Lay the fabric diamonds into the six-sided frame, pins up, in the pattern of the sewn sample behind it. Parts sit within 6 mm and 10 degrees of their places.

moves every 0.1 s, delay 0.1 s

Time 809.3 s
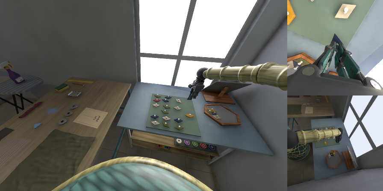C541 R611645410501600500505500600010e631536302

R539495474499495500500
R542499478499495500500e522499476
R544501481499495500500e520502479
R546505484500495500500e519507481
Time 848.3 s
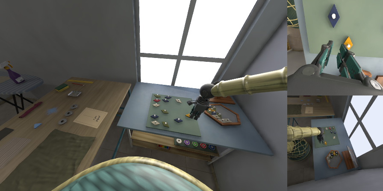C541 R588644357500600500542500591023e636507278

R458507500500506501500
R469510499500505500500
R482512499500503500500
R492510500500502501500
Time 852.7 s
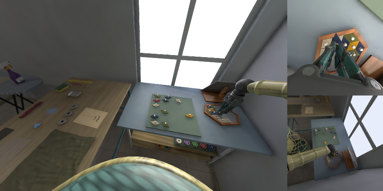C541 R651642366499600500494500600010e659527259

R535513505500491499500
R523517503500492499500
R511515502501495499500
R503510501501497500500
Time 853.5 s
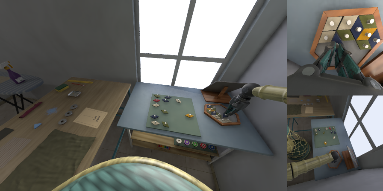C541 R666650367500600500480500598010e663538260

hold
R499502501
R499506501
R499508501
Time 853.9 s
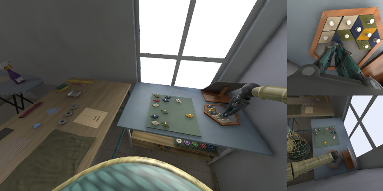C541 R666651368500600500480500598010e663538260

R499508500
R497506499
R495504498
hold
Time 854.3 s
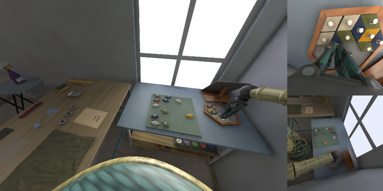C541 R665654368500600500480500598010e663540261

R499500499500500500513
hold
hold
hold
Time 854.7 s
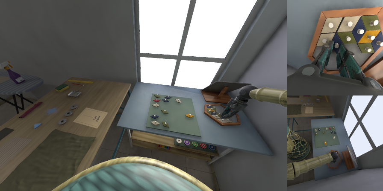C541 R665654367500600500480500598023e663540261

R499499500
R499493500
R498486501
R492479503e495486500
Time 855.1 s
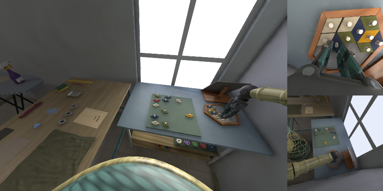C541 R664653367500600500480500598023e663539260

R483476506500499499500
R468481511
R456488516500499500500
R450495518
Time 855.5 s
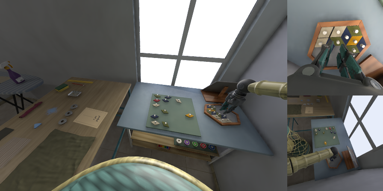C541 R654644371501600500479500598023e660532262

R450499519
R450500518500499500500
R450500518e480493527
R450499518500499501500e478493528
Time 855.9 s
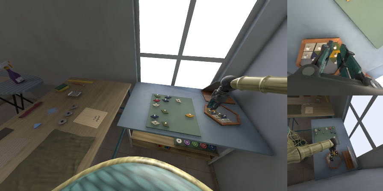C541 R632643379501600500477500597023e653529273

R450499518
R451500518500499500500
R450500518500499500500
R449499519500499500500
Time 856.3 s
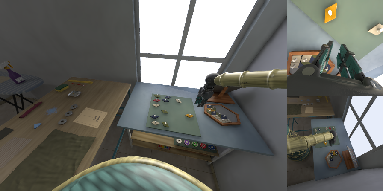C541 R610644387501600500476500597023e643527285

R451499518500499500500
R451499517e473498525
R451500518500499501500e471500526
R451500518e471501525
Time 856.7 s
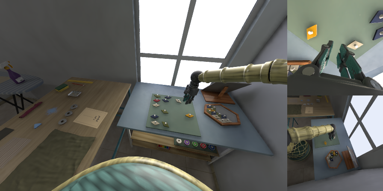C541 R588643396500600500475501597023e631527297

R450500518501499500500e470502524
R450499518501499500500e469502523
R450499517e468504523
R451499518500499500500e467506523
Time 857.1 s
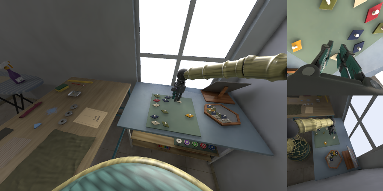C541 R566643404500600500474500596023e618528309

R451501518e466507522
R451503518e465508521
R452504517501499501500e466510520
R462508514
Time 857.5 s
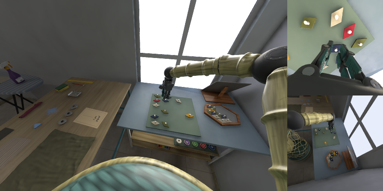C541 R545644412500600499473501596023e602531319

R474511510500499500500
R486512505
R494510502
R498506500
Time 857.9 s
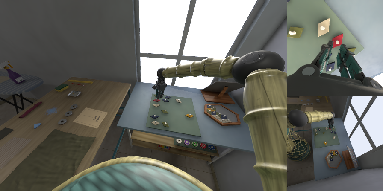C541 R534649416500600499471501596023e593536325

hold
hold
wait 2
R501499499
hold
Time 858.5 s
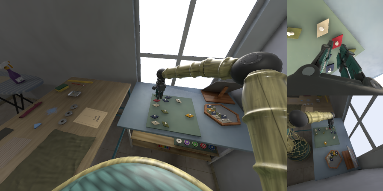C541 R534650416500600499471501596023e592537325

hold
hold
R499506500
R499512501
R499513501
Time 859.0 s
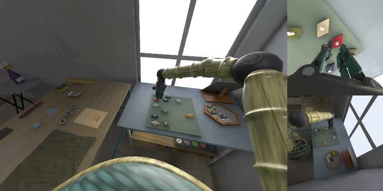C541 R534650416500600500471500596023e592538325

R500511500
R500507499
R500503500
R499501500
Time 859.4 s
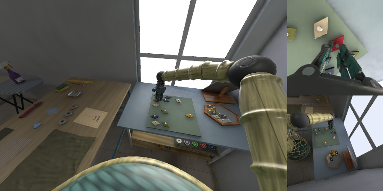C541 R534655416500600499471501596023e592541326

hold
R500500500501500500477
hold
hold
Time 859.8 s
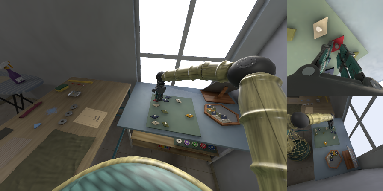C541 R534656416500600500471500596020e592541326

hold
R500499500
R500493500
R501486499
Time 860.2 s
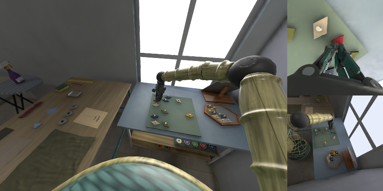C541 R534656416500600500471500596009e592541326

R505477497499501500500e503484494
R513472495499503500500
R528473492500504500500
R542480488500504500500
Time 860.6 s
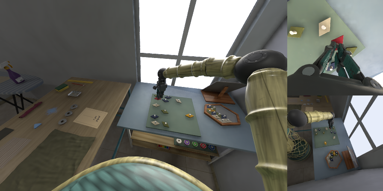C541 R537647415500600500473500596009e595534323

R548489485500504500500
R550496485499505500500e532490479
R550499485499505500500e530491479
R550500485500504500500
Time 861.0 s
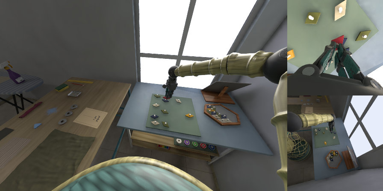C541 R557641409500600500480500598009e609528314

R552500484500504500500
R552500484500505500500
R551500484499505500500e527497478
R550500485499504499500
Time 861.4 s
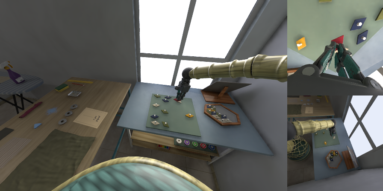C541 R580641401499600501487499599009e623526304

R550500485500504499500
R551500484500505500500
R551499485500505500500e524500477
R551500485500505499500e521500478
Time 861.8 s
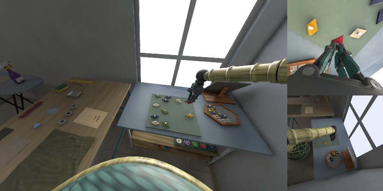C541 R602641394500600500494500600009e635526293

R550500485500505499500e521502477
R550500484499504500500e521504477
R551500484499504500500e520504477
R550500485500505500500e518504478
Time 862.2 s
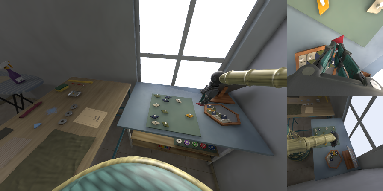C541 R625641388500600500501500600009e645527282

R550500485500505499500
R550500485500504499500
R550504485500504500500
R548508485500505500500
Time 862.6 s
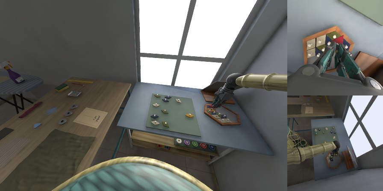C541 R648641381500600500508500600009e653530273

R536514489500505499500
R523516493500504499500
R511515496
R504511498
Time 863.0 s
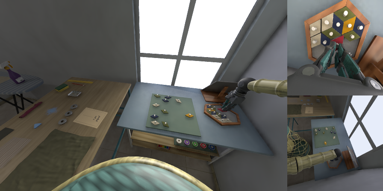C541 R664647376500600500515500599009e658535268

R501505499500501500500e498499503
Re498497502
hold
hold
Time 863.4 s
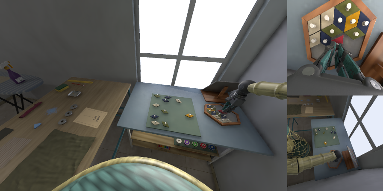C541 R665650375500600500516500599009e658536268

hold
R499500501
R498500502
hold
